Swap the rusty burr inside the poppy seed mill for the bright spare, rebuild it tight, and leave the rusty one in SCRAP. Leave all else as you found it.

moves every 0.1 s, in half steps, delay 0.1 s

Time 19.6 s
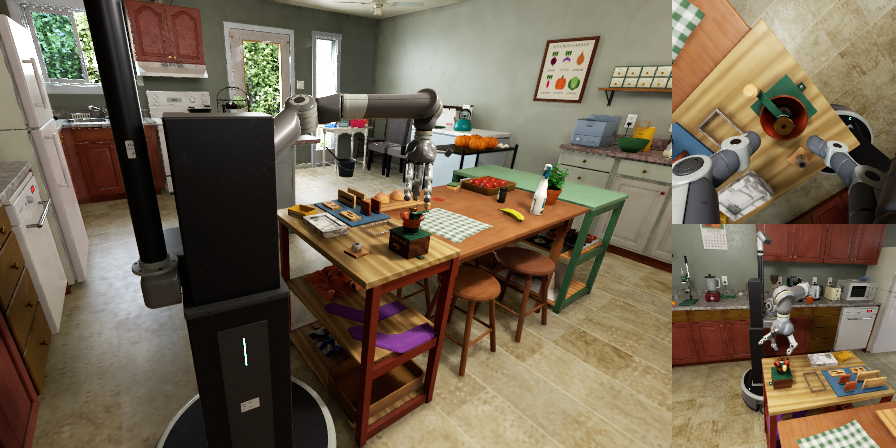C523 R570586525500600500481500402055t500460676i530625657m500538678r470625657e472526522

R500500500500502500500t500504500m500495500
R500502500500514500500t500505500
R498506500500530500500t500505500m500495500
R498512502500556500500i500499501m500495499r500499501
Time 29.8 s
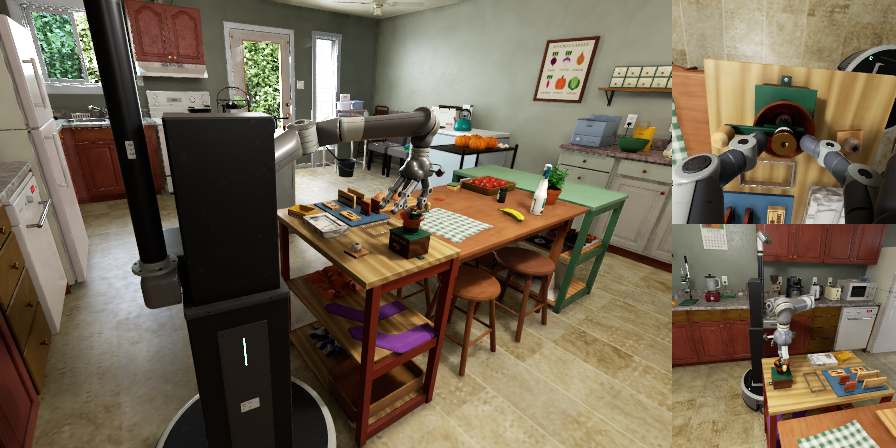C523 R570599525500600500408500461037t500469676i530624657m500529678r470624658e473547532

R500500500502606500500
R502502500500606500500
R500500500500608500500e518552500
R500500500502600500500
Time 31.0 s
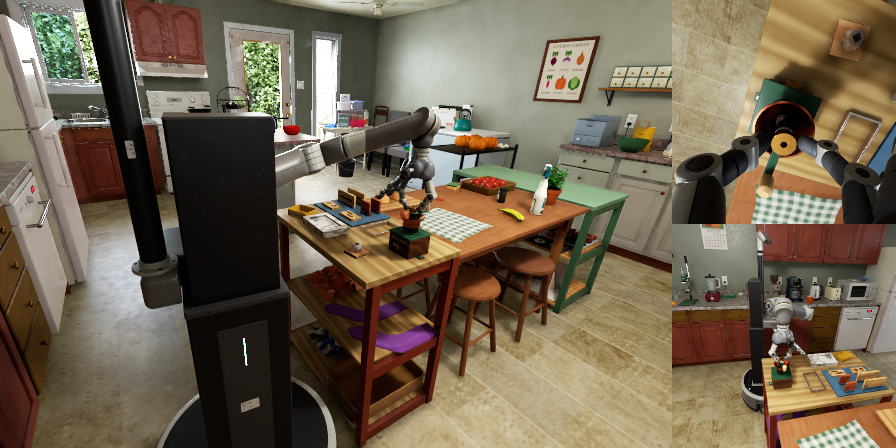C523 R570599525500600500424500565029t500473676i530624657m500525678r470623658e477562532

R500500500500494500500t500505500m500495500
R500500500500482500500t500503499m500496499r500501499
R500500500500466500500t500508497i500497503m500488495r500498502
R500498500500436500500t500513495i500493506m500479492r500494505
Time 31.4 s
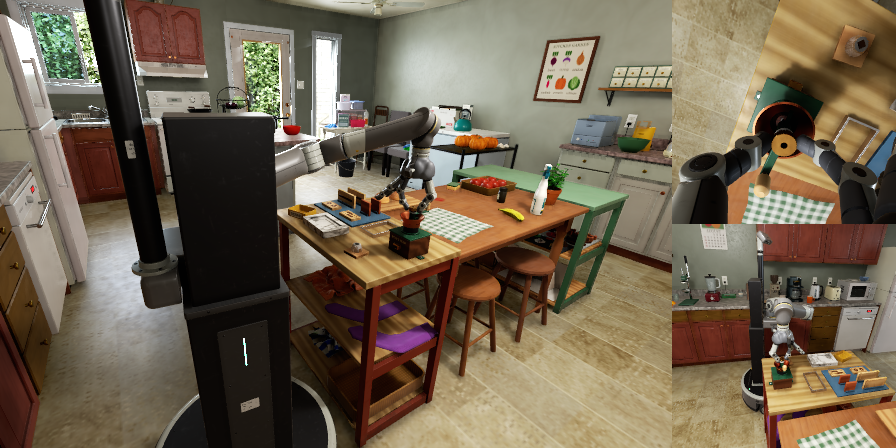C523 R570599525500600500415500553026t500475676i530624658m500523678r470623659e476560532

R500498500500408500500i500491507m500479492r500491507e488458500
R500498500500396500500t500514495i500492506m500478492r500491507
R500498500500394498500i500492506r500492506
R500498500500396498500i500492505r500492505e487452496
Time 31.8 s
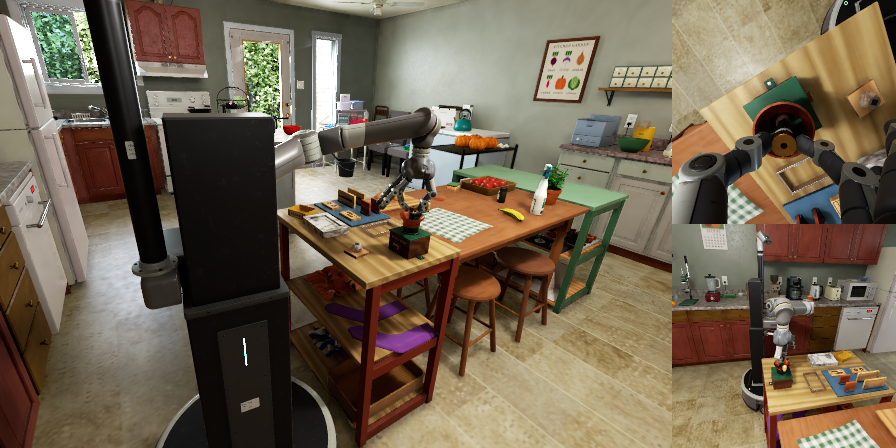C523 R570600525500600500402500480024t500475675i530614666m500523678r470613667e474549532

R500498500500396500500i500492505r500492505
R500498500500396500500i500492505r500493504
R498498500500394500500i500492505r500493504e492454487
R498498500500394498500i500492505r500494503
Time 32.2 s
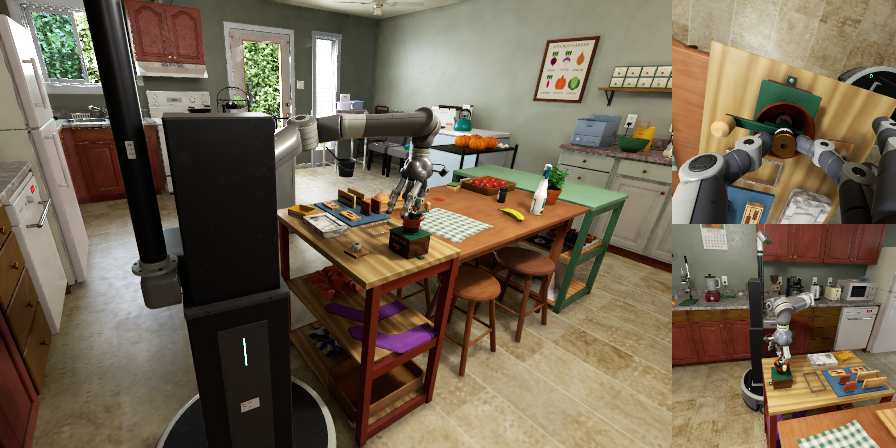C523 R570599525499600500448500415024t500475675i530604672m500522678r470604672e472538529

R500498500500396500500i500494503r500495503
R500498500500396500500r500496502
R500498500500396500500e497456478
R498498500500396500500i500498501
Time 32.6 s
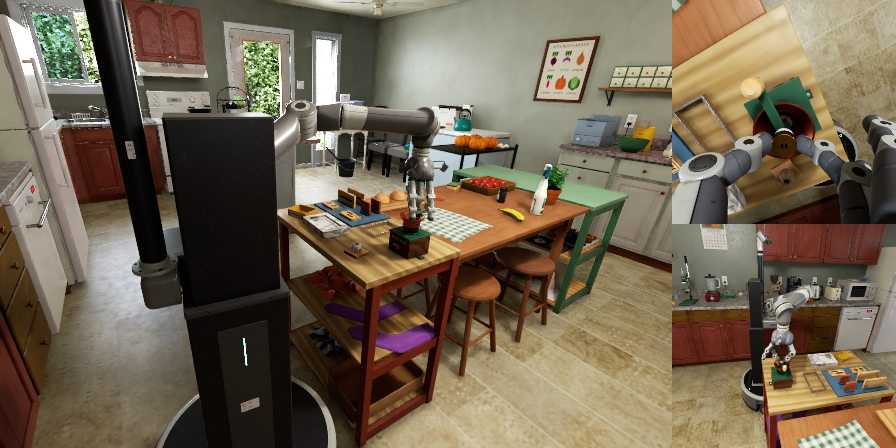C523 R570599525500600500526500403024t500475675i530598675m500522678r470598675e472528524

R500498500500396500500i500497501r500498501
R500498500502394500500e502460471
R500498500502394500500
R500498500500396500500
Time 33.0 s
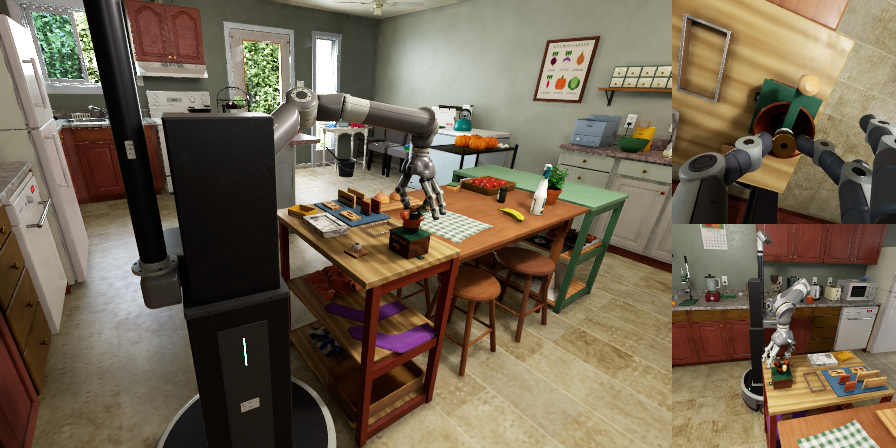C523 R570599525500600500588500453024t500475675i530595676m500522678r470597676e472519518

R500498498500396500500
R500498500500396500500
R500498500500394500500e508476471
R500498500500394500500
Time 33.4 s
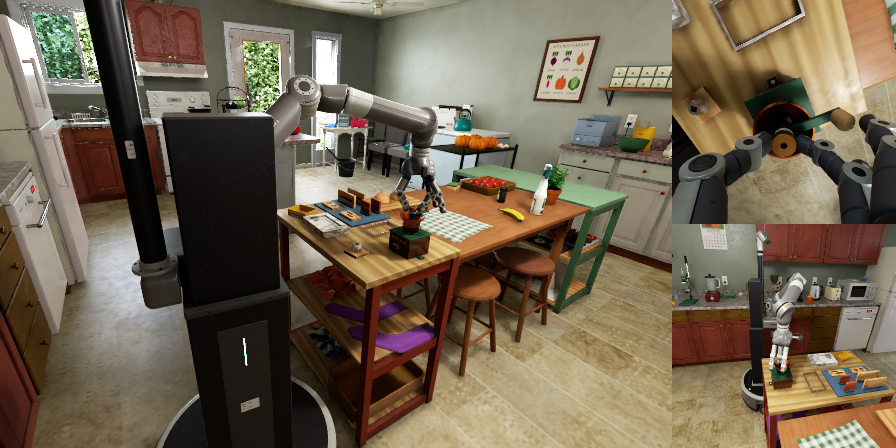C523 R570599525500600500595500531024t500475675i530595676m500522678r470597676e474512510

R500498500500396500500
R500498500500396500500
R500498500500394500500
R500498500500396500500
